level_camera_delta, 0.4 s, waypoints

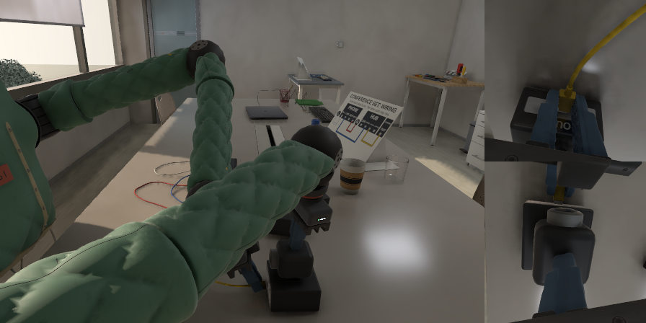R 111 381 549, -6 98 17, -36 -18 92, 0. L 34 479 549, 46 89 2, -3 -1 100, 15. Base. Camera 516, 0 36 93, 100 -1 0

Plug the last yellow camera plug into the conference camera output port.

R500510500500500500500 L512500500500500499485 B500500500
